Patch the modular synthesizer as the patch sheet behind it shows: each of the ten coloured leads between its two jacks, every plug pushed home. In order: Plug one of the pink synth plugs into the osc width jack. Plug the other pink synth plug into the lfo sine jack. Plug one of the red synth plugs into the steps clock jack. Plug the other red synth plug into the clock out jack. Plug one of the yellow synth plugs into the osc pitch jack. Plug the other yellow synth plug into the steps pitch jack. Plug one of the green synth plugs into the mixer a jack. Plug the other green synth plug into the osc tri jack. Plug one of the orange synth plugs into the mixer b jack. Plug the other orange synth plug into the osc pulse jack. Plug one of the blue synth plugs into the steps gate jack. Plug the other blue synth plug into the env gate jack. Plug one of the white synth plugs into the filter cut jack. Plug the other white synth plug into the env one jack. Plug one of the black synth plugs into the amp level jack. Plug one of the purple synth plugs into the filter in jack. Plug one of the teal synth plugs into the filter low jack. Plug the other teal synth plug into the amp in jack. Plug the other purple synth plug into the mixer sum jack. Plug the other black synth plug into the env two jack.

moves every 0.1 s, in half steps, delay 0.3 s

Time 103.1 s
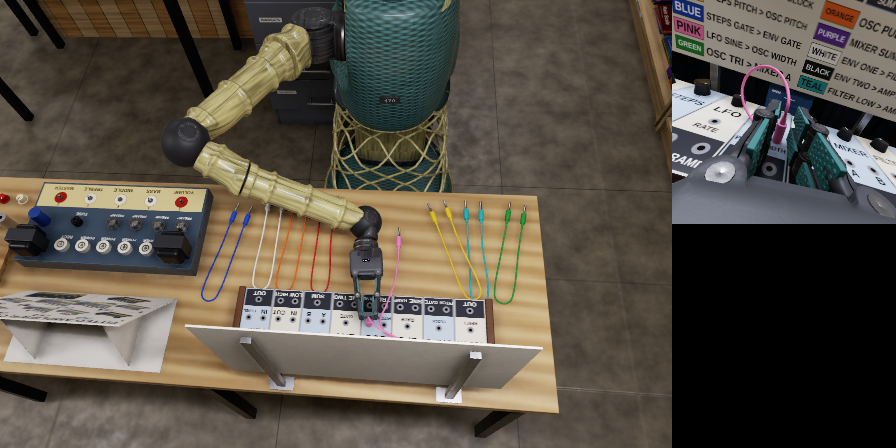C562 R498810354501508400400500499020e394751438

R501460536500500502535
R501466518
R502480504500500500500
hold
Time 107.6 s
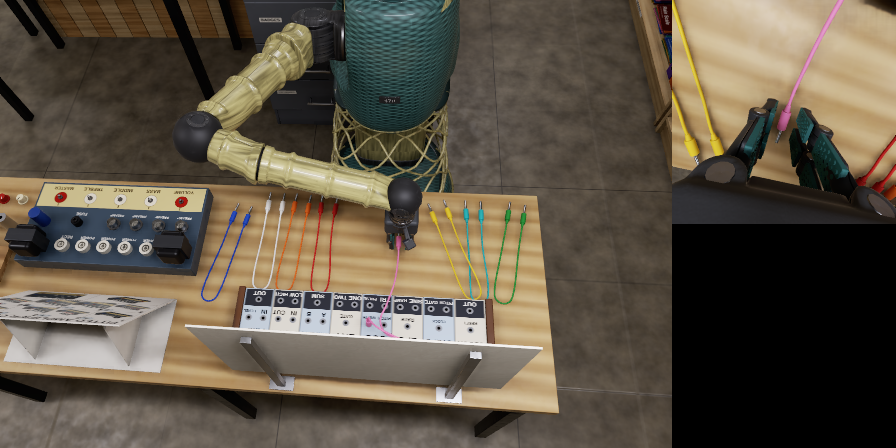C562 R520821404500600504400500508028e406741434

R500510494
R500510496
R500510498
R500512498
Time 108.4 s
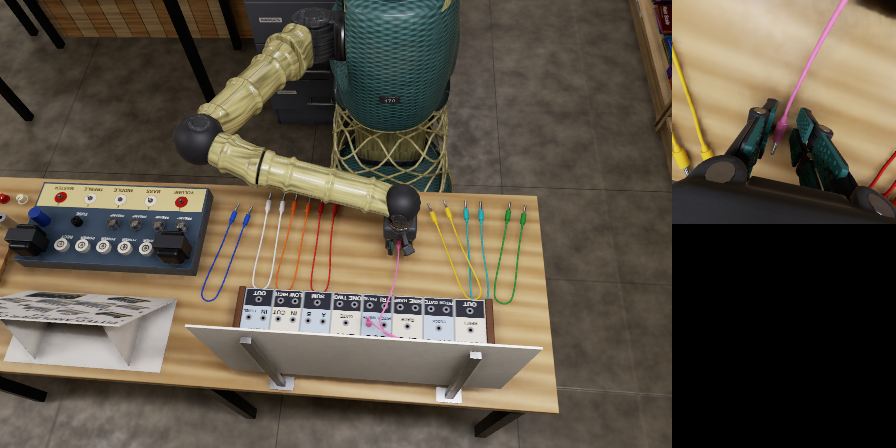C562 R520825402500600503400500507028e406743433

R500510500
R500500500
hold
hold
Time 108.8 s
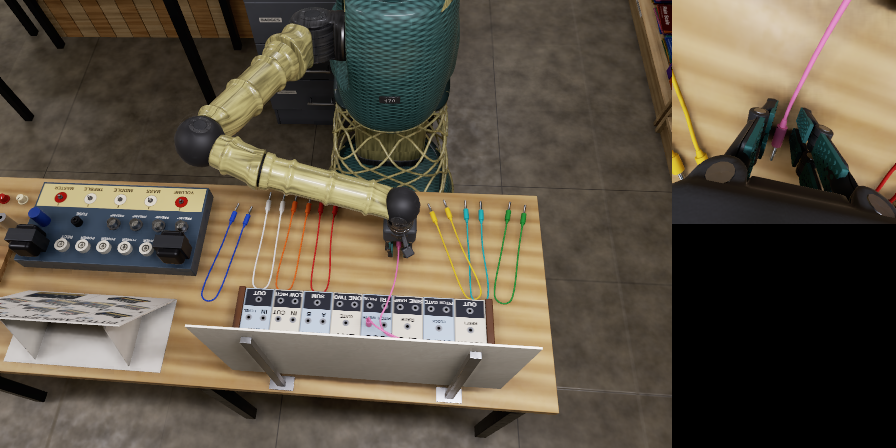C562 R520827402500600503400500508028e406744433

hold
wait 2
R500500500500500500472
hold
hold
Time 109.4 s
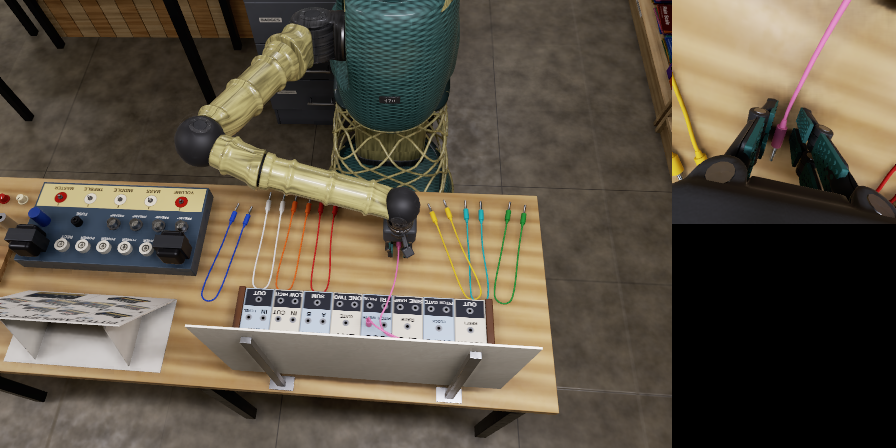C562 R520827402500600503400500507028e406744433

hold
hold
hold
R502492502
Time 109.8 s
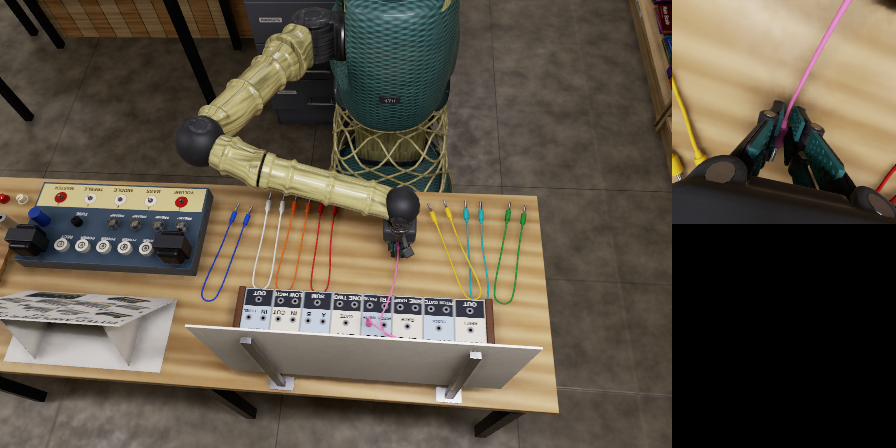C562 R519827402500600503400500507012e406744433

R502482502
R500456500
R500430500
R502402498496500500500
R503384492490500501500e500442522
R507384479478498502500e502438524
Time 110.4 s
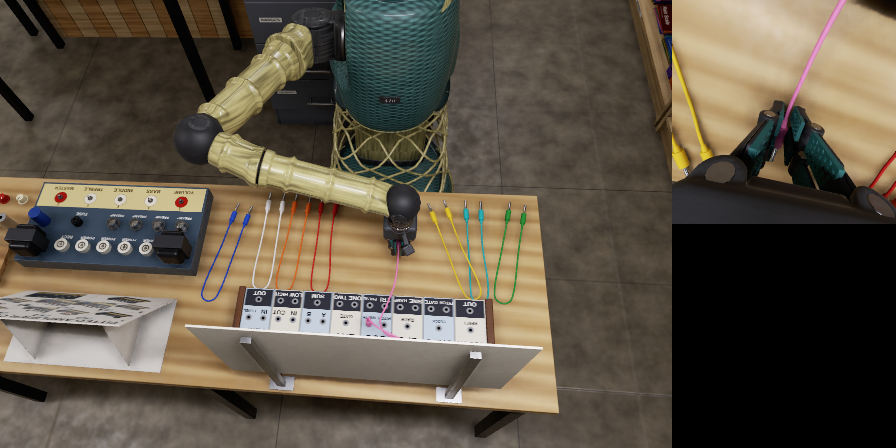C562 R520823402500600502400500507012e406741434

R510402467464498503500e508436524
R513432455452498503500e513442519
R516460447446498504500e515454515
R516482445442498504500e517466509
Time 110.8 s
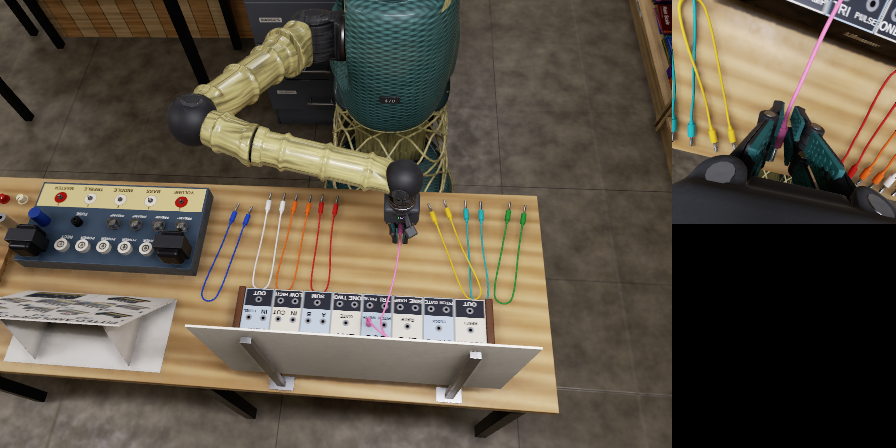C562 R520800399500600494400501507012e406729438

R516494445440496502500e518476503
R516496445440496502500e520484497
R516498445440496502500e525496490
R516500445440496502500e527506484
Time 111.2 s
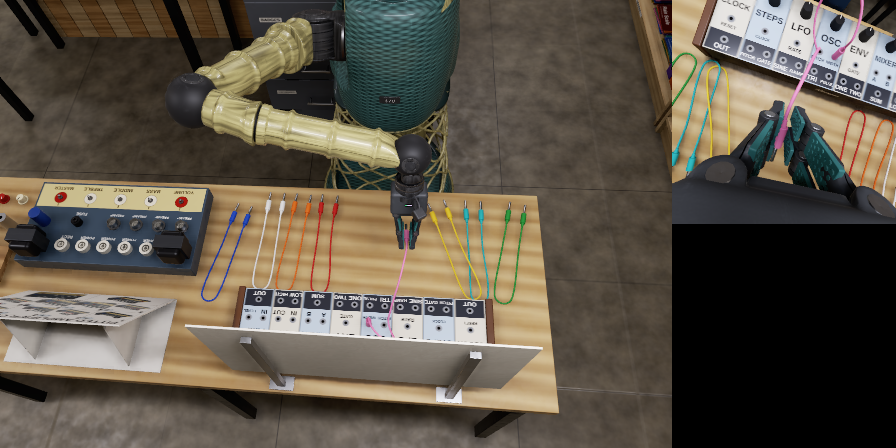C562 R523789388498590457400500506012e409718441

R514500447440496500500
R510498447440496500500
R506500449440498500500
R505504452442498500500
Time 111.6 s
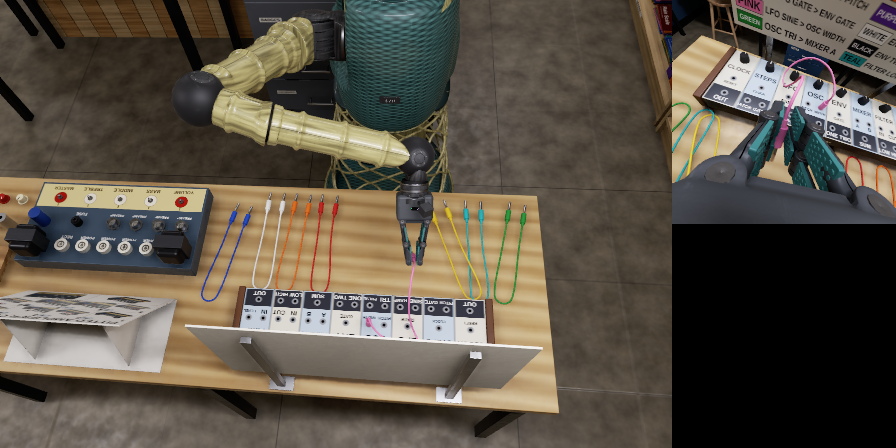C562 R526788376498564423400500503012e414717440

R501512456446496500500
R498528466458496501500
R498544478472498500500
R499552490484500499500
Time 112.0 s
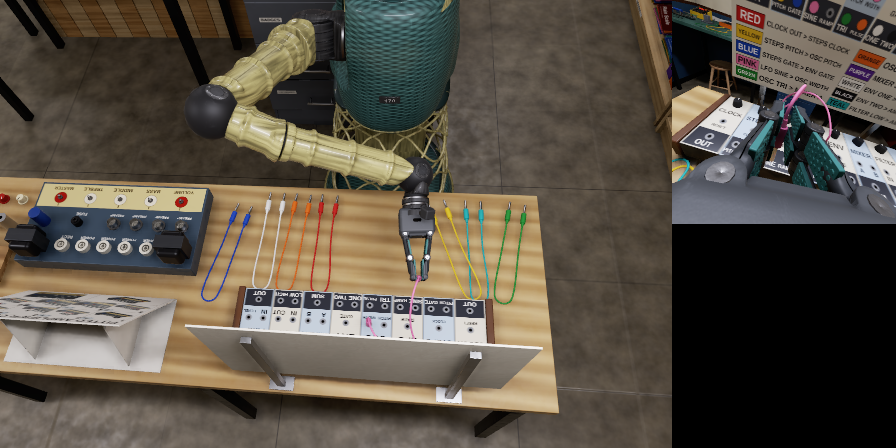C562 R528788365499525403400500501012e420722434

R500552496
R502536500
R500518502
hold
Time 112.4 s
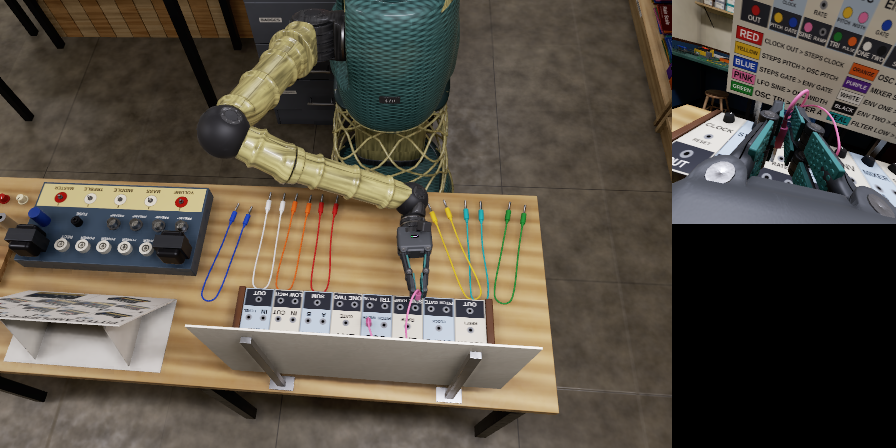C562 R528795359501503400400500499012e424732428

R500502500
hold
hold
hold
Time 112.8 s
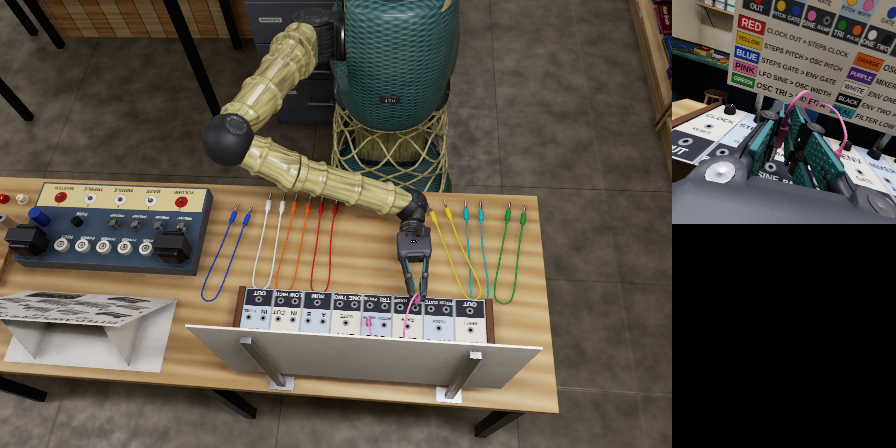C562 R528800360501502400400500499012e425736427

R500500500
R498502498
hold
R498502498
R498506500
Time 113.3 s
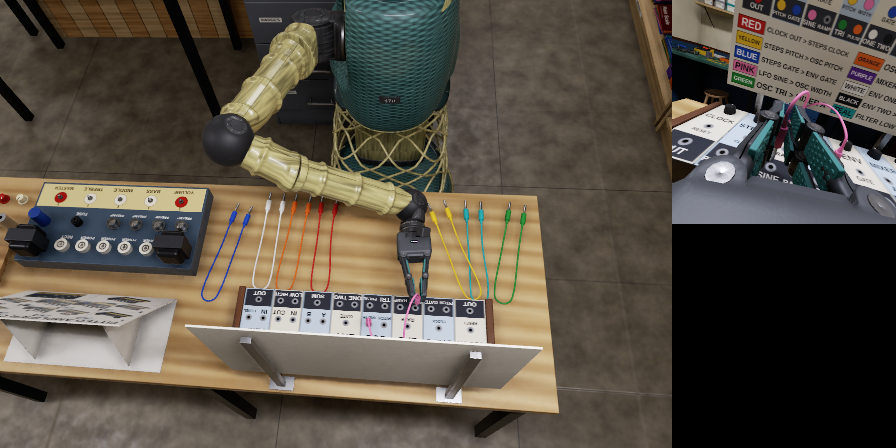C562 R528801359501503400400500499012e425736427

R500510500
R500510500
R500510500
R500510500
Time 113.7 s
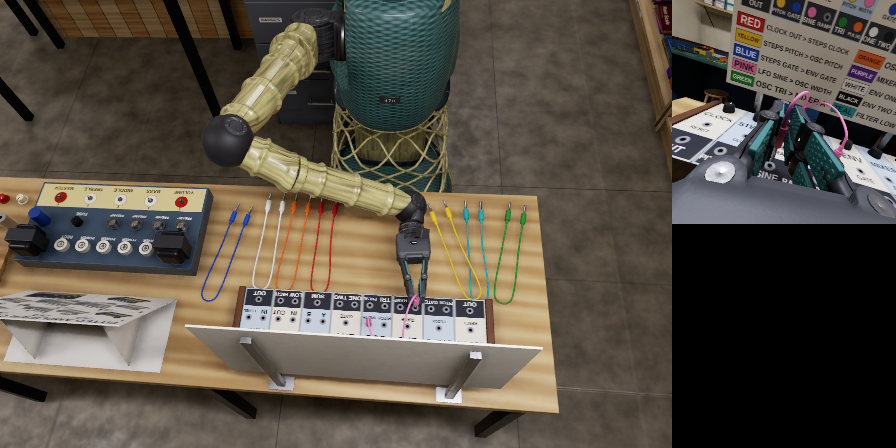C562 R527802359501503400400500499012e425736427

R502510500
R502510500
R500512498
R500512498
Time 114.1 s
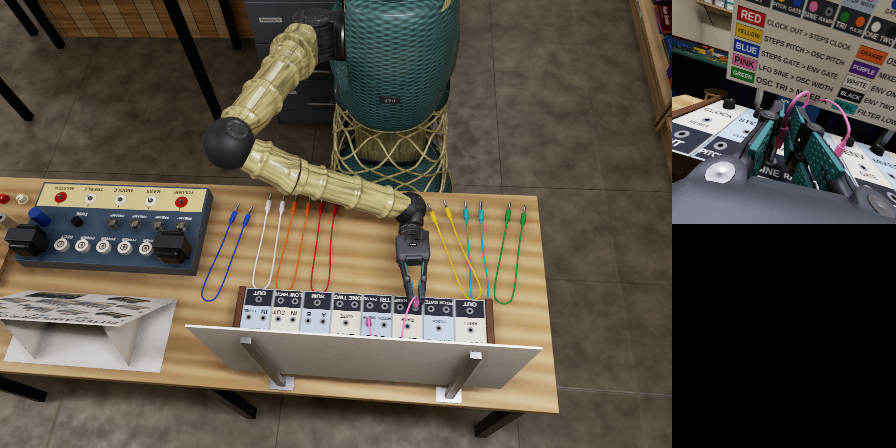C562 R527804359501503400400500499012e425738426

R500512500
R500514498e508500497
R500516498e508500497
R500514498e504508496
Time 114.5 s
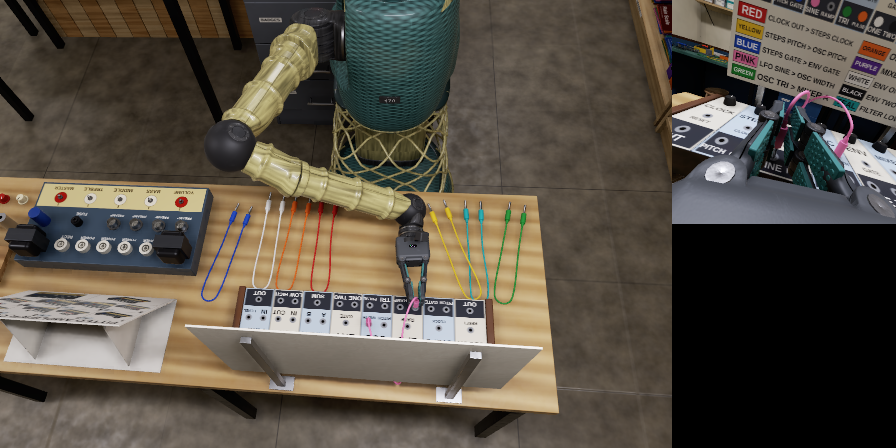C562 R527806359501503400400501499012e426739426

R500514498
R500518498
R500520498
R500522498
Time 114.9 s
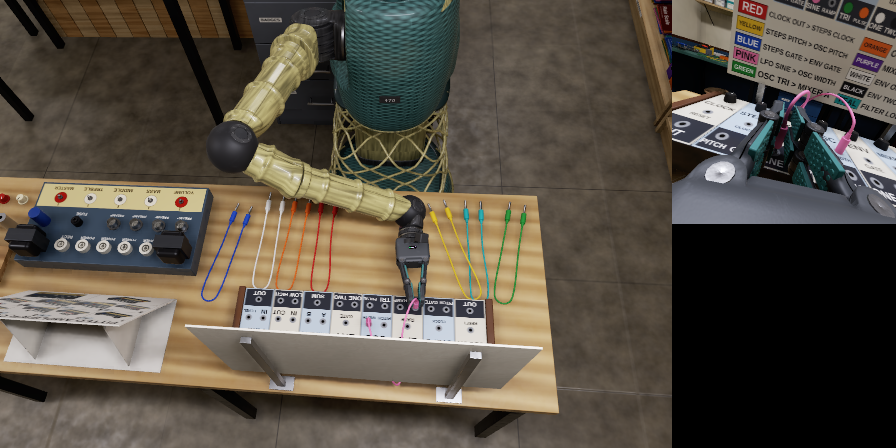C562 R527808359501502400400501499012e427740425

R500520498
R500518498
R500518498
R500522498
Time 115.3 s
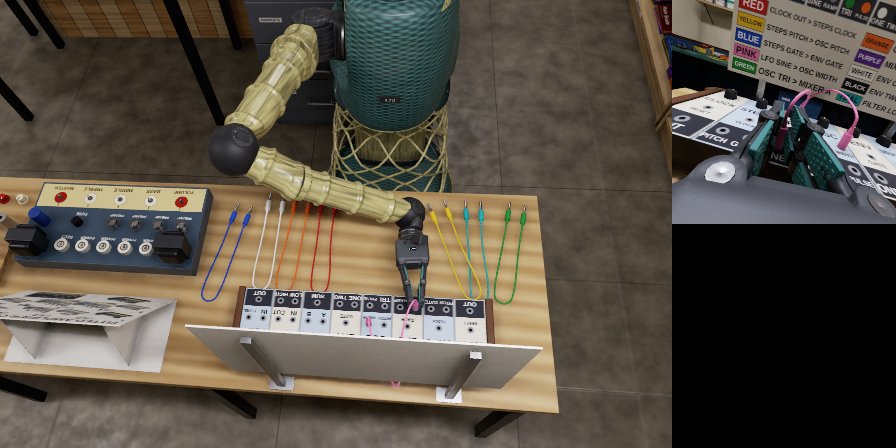C562 R527811359501502400400501499012e427742424

hold
hold
R500512496504500502510
R500502498504500502508
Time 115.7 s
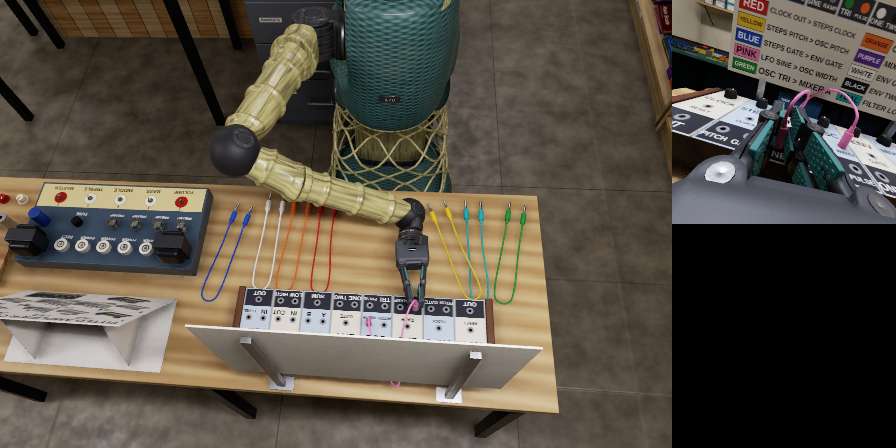C562 R527811359501501400400501499012e427743424

R500494504
R501484518
R501488542
R500490560e498488504
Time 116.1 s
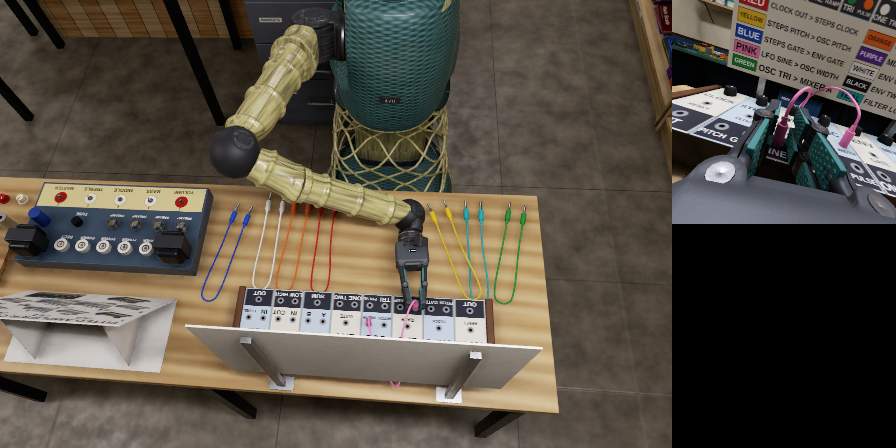C562 R527812359501502400400500499020e427743424

R499486574e500484504
R499476576500500500513e500482506
R500466558
R501460536500500500532
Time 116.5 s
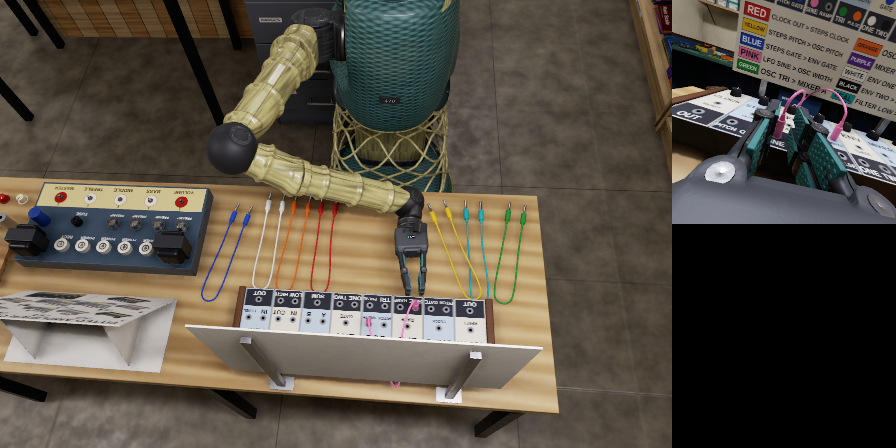C562 R527809369501502400400500499020e426741425

R499466516
R500480504
R500492500
hold
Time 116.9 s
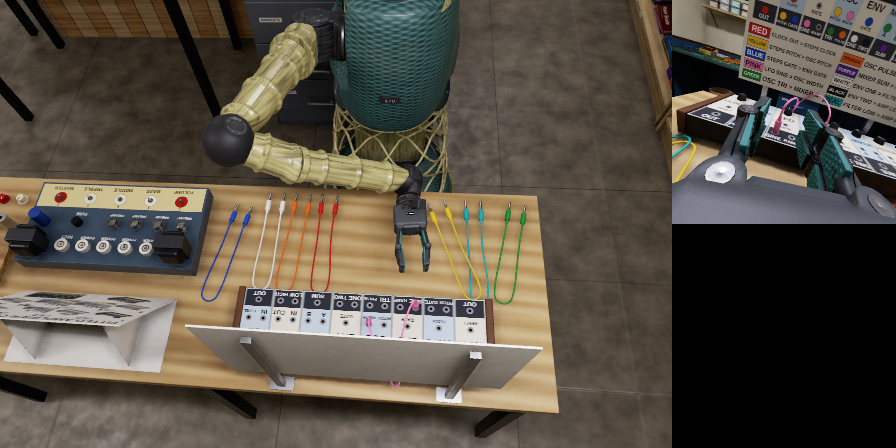C562 R527802380502503400400500498055e425736427

hold
hold
R502492502
R501480510504502500500
R502454532514502499500
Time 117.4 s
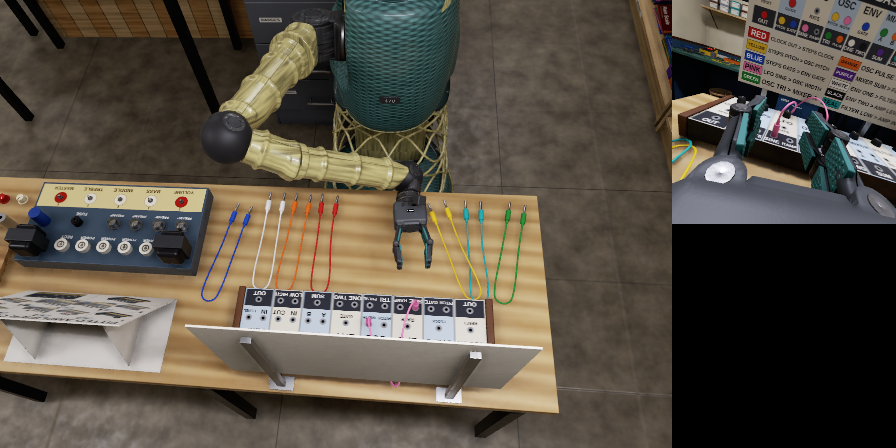C562 R527800380502503400400500498055e425734428

R502428556524502500500e476438534
R498408580534504500500
R491402595542506499500
R475408604546506499500
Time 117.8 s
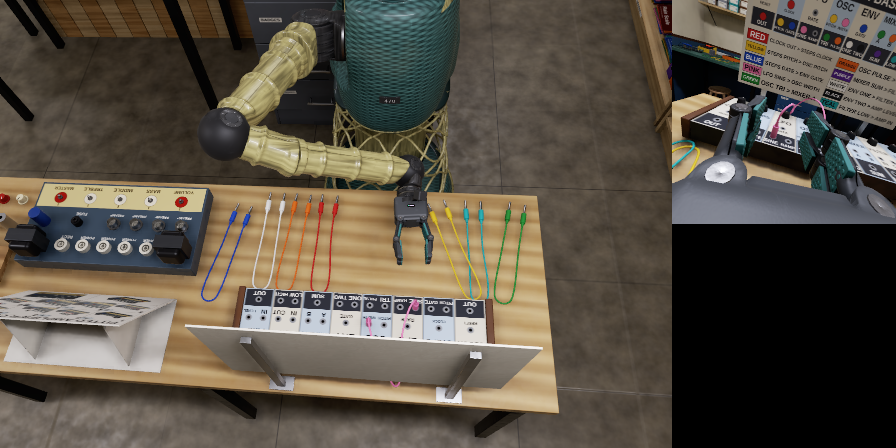C562 R527795383501507400400500499055e423731429

R462418609548506499500
R446438612552506498500
R434458611556506498500
R424484592560506496500
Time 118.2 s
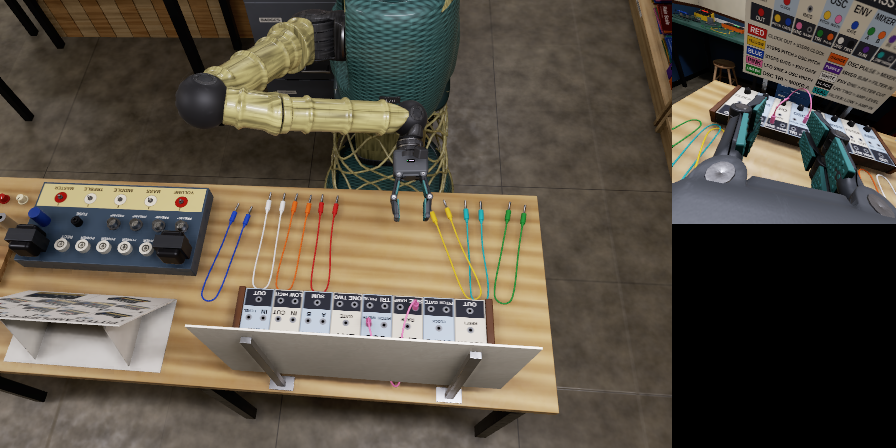C562 R525775403497535406400501503055e413715441

R421508566562508496504
R419534538562508496500e409560539
R417556520564508495506e408580531
R415576512564508493500e416590530
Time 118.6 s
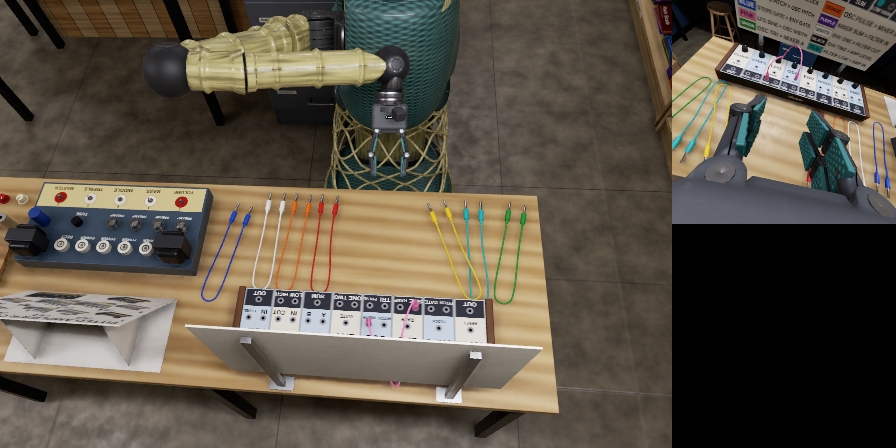C562 R511765426495569428400501507055e395710456

R415586510560508492500e420594534
R424592507554506492500e436592529
R436592507546506495500e450580524
R458592505532504498500e467564512
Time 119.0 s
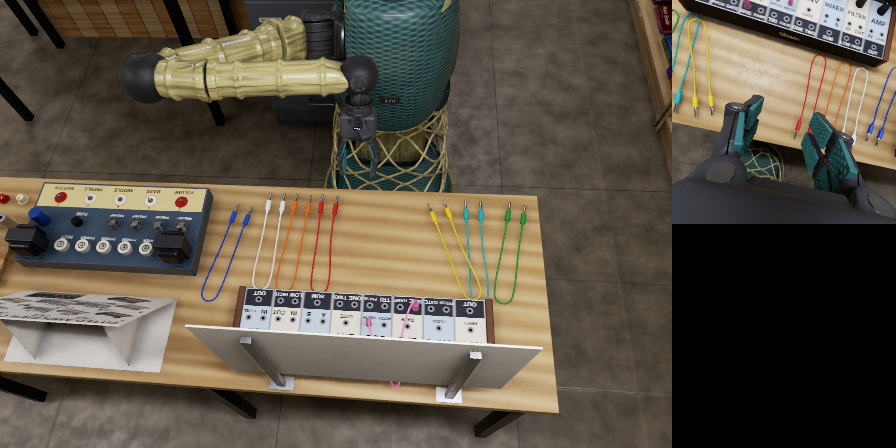C562 R493776432496594466401501513061e376725464

R478590504518502499500e478554504
R492590501508502499500e490548495
R498588500e493542492
R500574500e497534492
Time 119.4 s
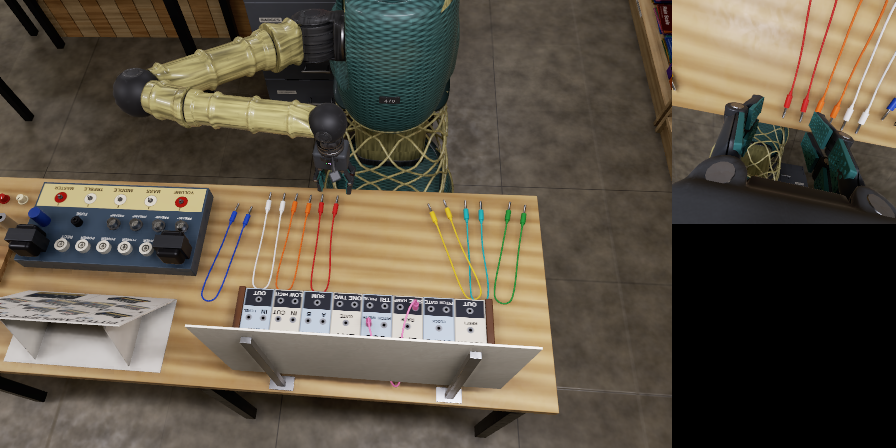C562 R479796434500600499401501517061e364743469

R500558500
R502536500
R502518500
R500504500
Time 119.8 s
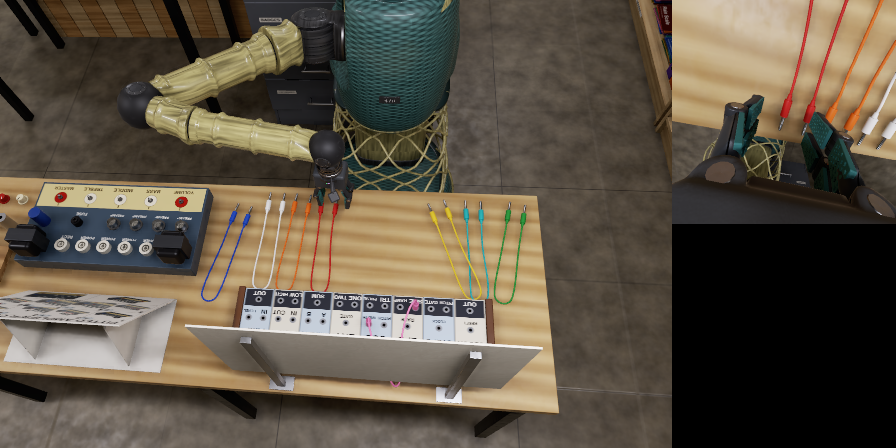C562 R478815434501600503402500517061e363752468

hold
hold
R502500500
hold
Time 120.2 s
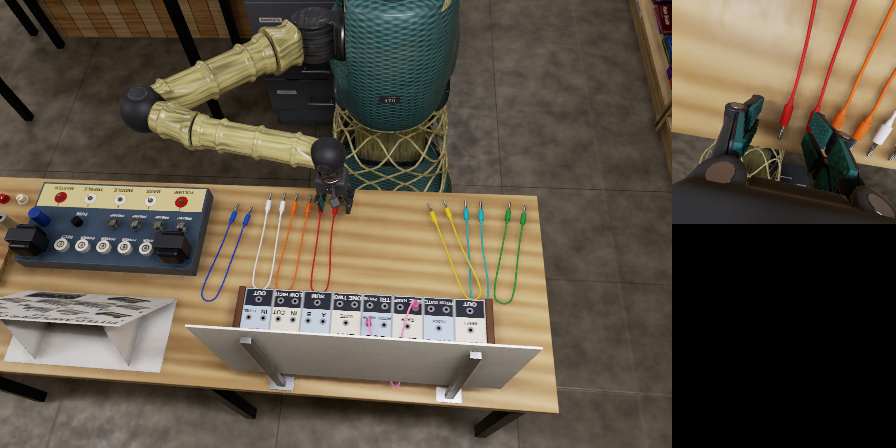C562 R478820434501600502402500517061e363754467

hold
R500500498500500500466
R498502494
R497504492
R497506490500498500500
R497506490
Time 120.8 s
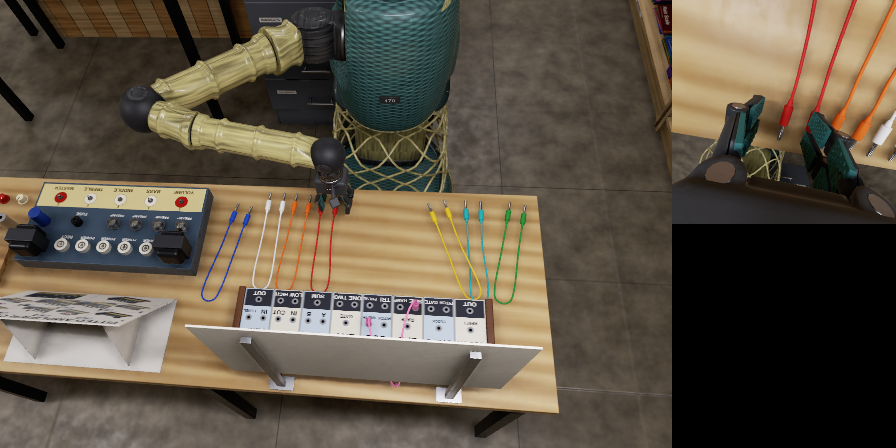C562 R478820434501600502402500517052e363754467

R499506490
R499506492
R497508492
R497508492
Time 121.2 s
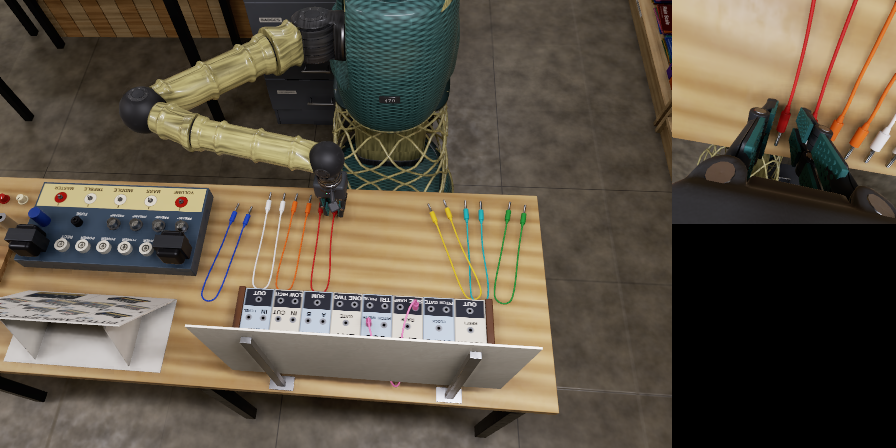C562 R477822431501600502401500516027e363755467

R498508494
R500508496
R500510496
R500510498
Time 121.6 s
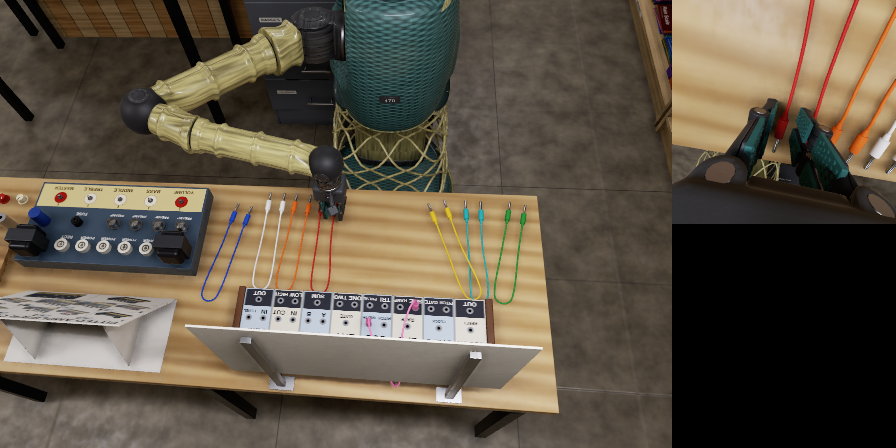C562 R476823430501600502401500517027e363756467

R500510500
R500510500
R502512500
R502510500
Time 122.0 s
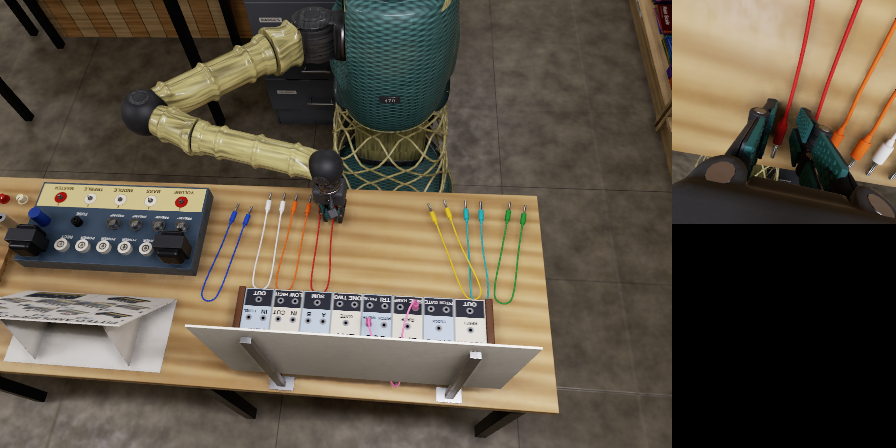C562 R476826429501600502401500516027e363756467

R500508500
R500500500
hold
hold
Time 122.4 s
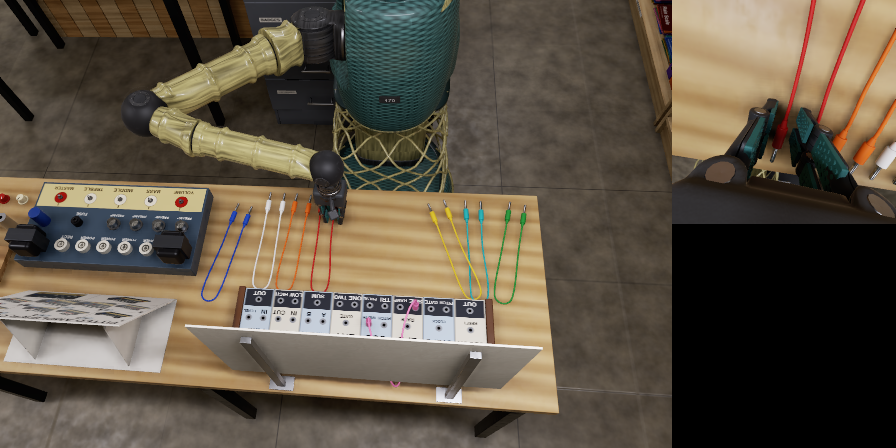C562 R476827429500600502401500517027e363757466

hold
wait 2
R502500500500500500472
hold
hold
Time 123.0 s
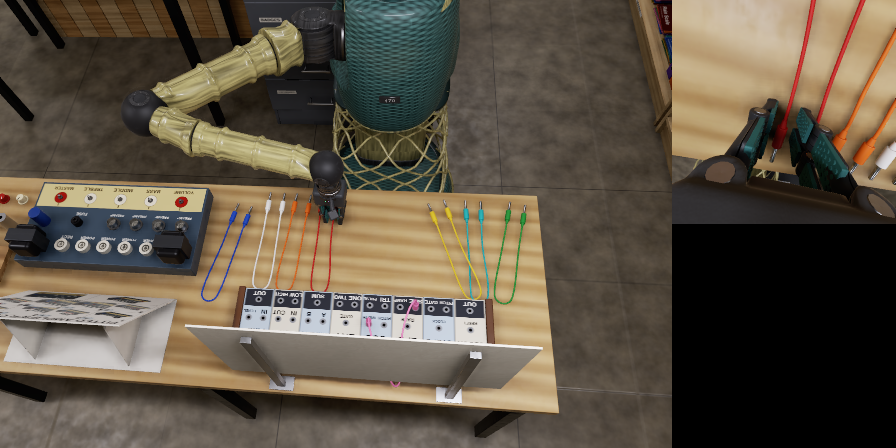C562 R476827429501600502401500516027e363757467

hold
hold
hold
hold
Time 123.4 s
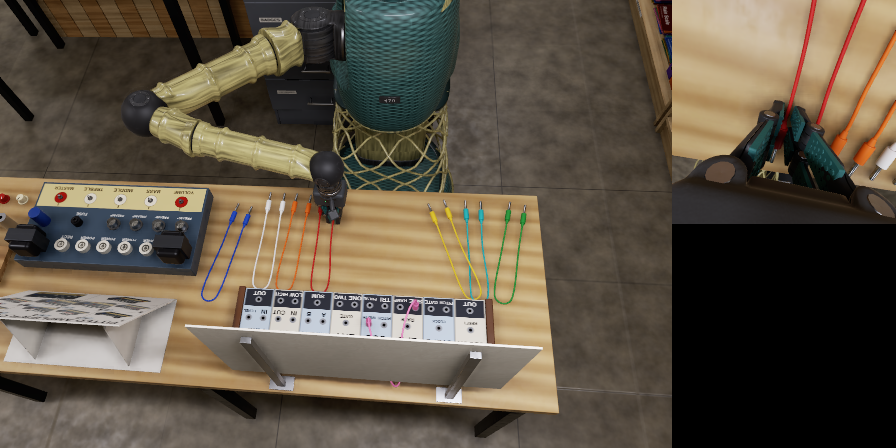C562 R476827429501600502401500516012e363757466

hold
R500492502
R500482502
R500456500
R502428498
R512398493496500502500e510454499
R523384482492498503500e521444490
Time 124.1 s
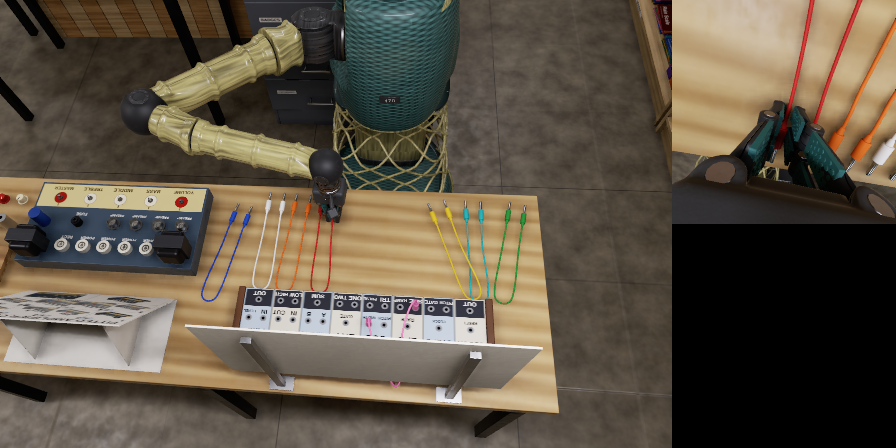C562 R476825429501600502401500516012e363756467

R547388461482498503500e540434471
R572404441470496504500e565434449
R593434423460496507500e583440432
R604462414454496507500e595448427
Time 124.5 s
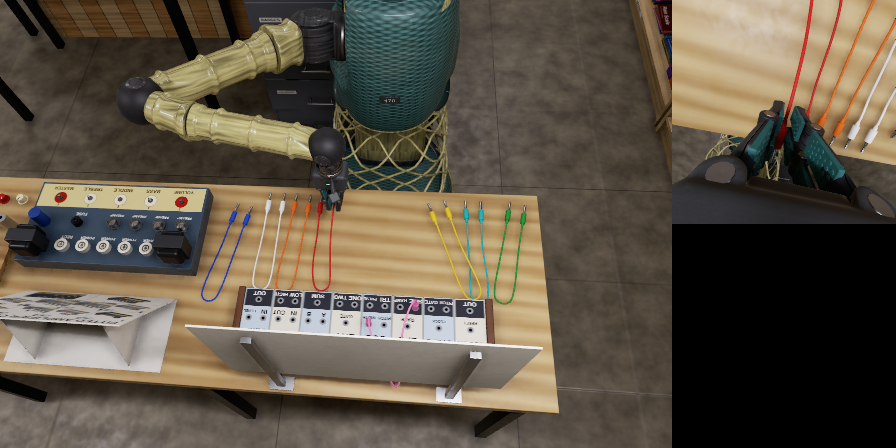C562 R479802426500600497401500516012e365746467

R610482408450494506500e601460427
R612494408450494504500e605472428
R614498408450494504500e607478430
R614500408448494504500e612484436
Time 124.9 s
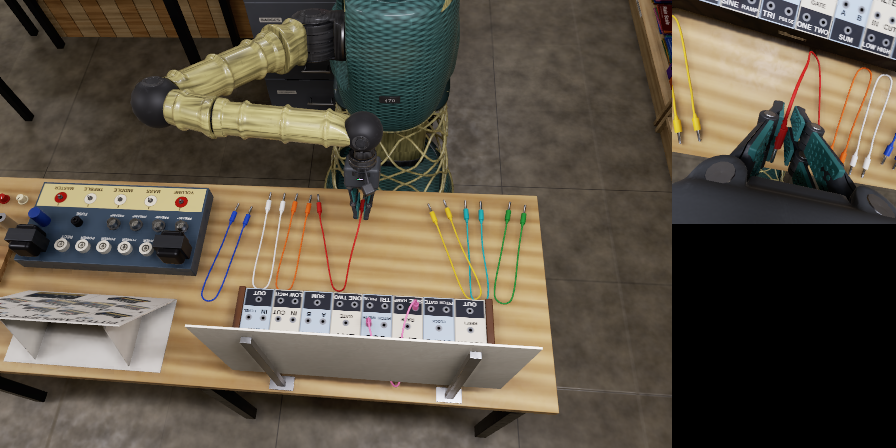C562 R499790409495595469401499513012e382733454

R612500408446492504500e612490442
R608498406446492502500e609498448
R591498405446492502500e595508455
R569498407444492502500e578514464
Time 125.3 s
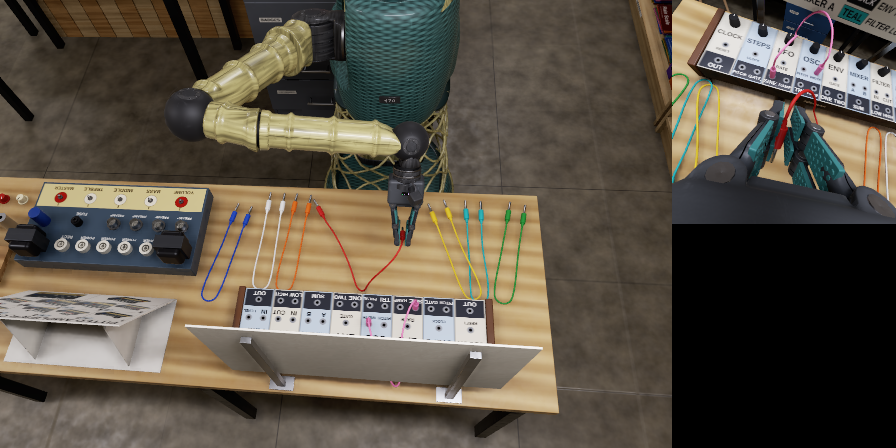C562 R523789389494577437400499509012e405727439

R539498407444492500500
R516498411444492500500
R500502414446494502500
R496510422450494502500
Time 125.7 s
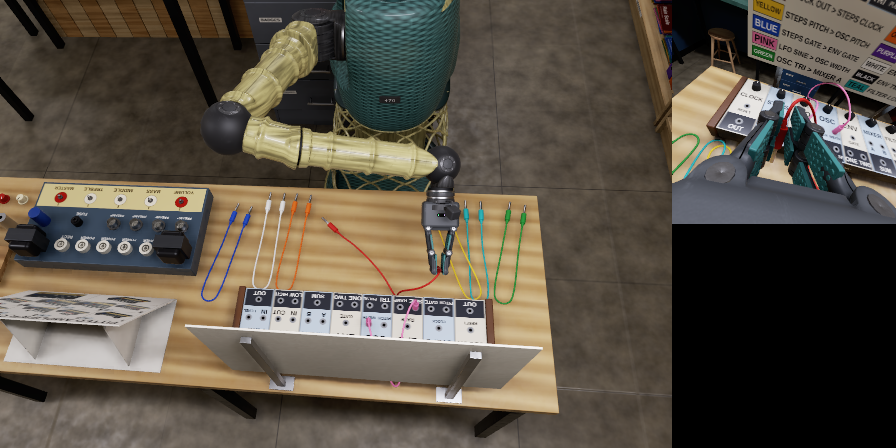C562 R541788368496547412400500504012e426728429

R496528440462494501500
R497544460474496500500
R499552480484498499500
R500552494
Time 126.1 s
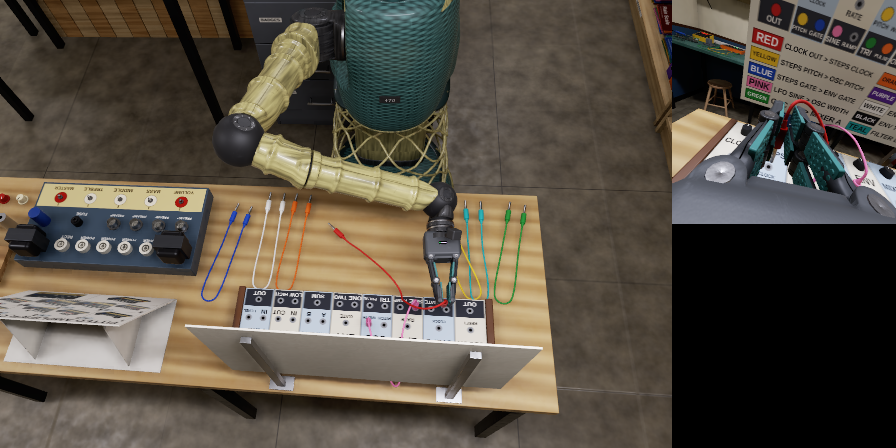C562 R541789350499512401400500501012e432734425

R498536498
R498518500
hold
R502502502
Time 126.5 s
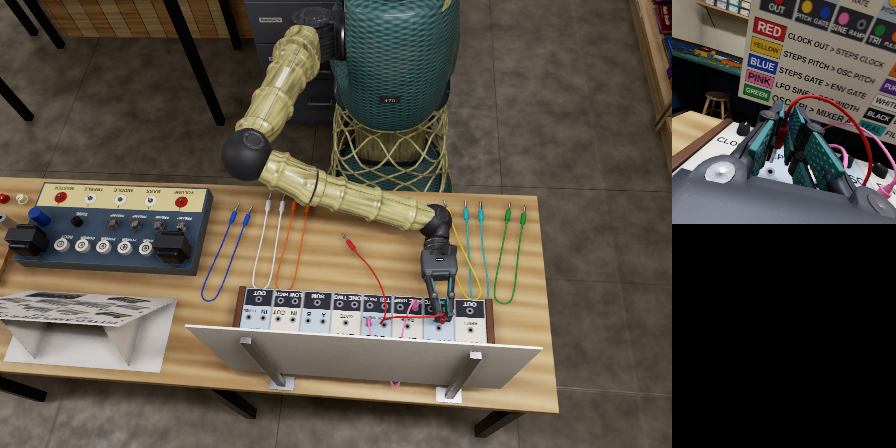C562 R541799346501503400400500499012e434743422

hold
hold
hold
R500500500
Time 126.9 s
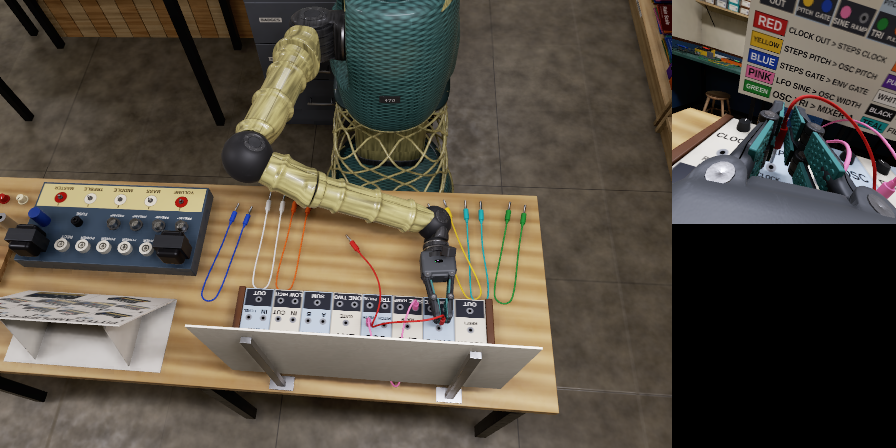C562 R541801346501503400400500499012e434745421

R498502500
R496504500
hold
R500504500
R500508500
R500512500
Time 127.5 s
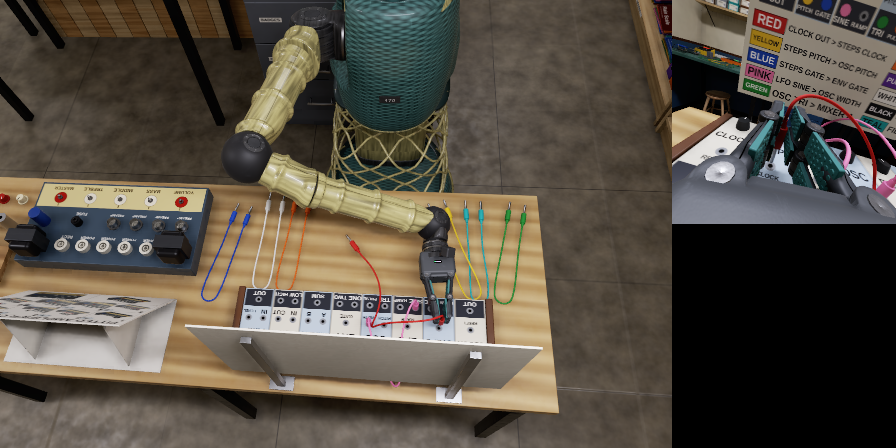C562 R540801346501503400400500499012e434745421

R500512500
R502510500
R502510500
R500512500
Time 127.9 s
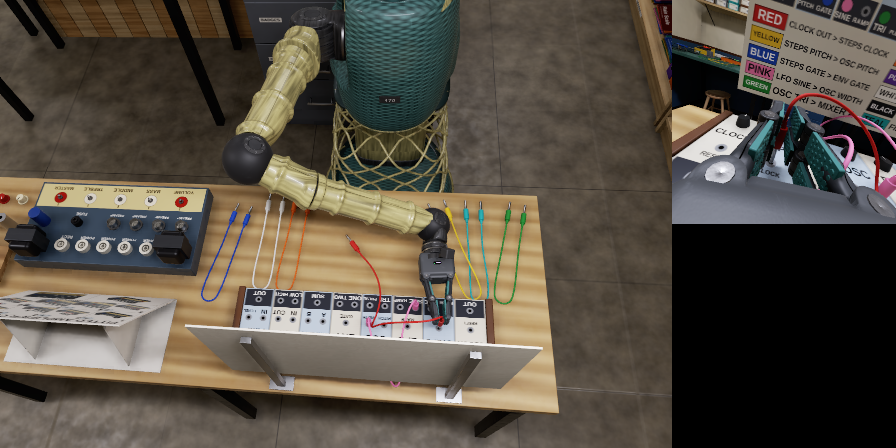C562 R540803346501503400400500499012e434746421

R500514502
R500510502
R502512502
R502514502
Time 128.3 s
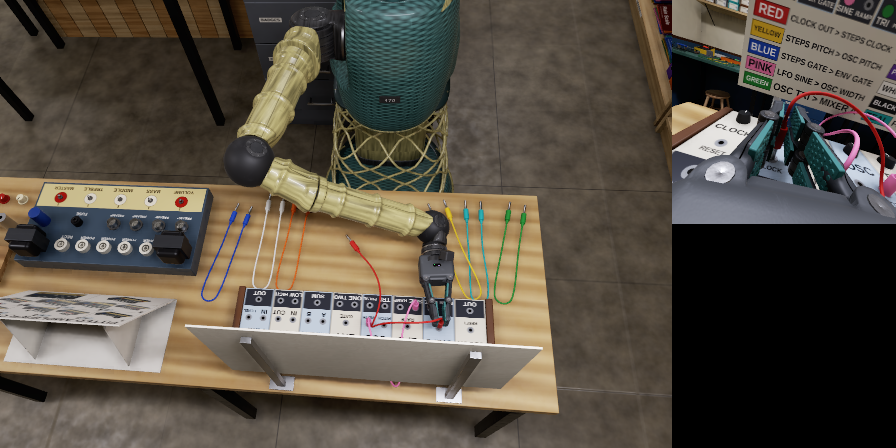C562 R540806346501503400400500499012e435748421

R502516502
R500514502
R500516502
R500518502e502500500
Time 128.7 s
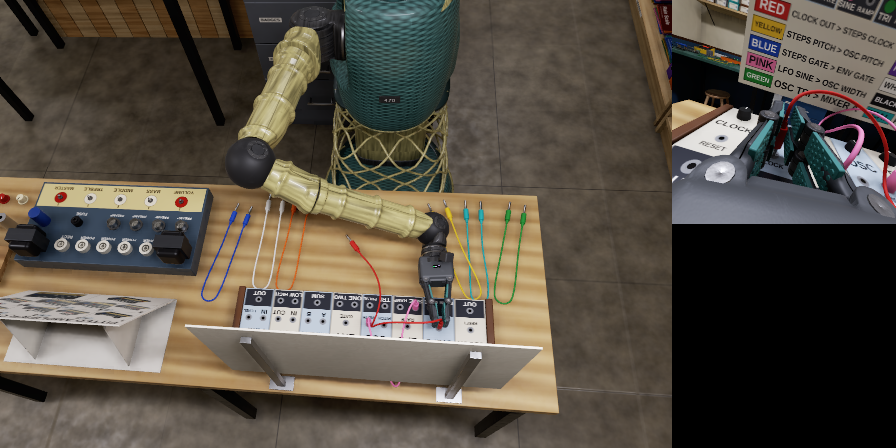C562 R540808346501502400400500499012e435749420

R502522500
R502524500
R500520502
R500518502
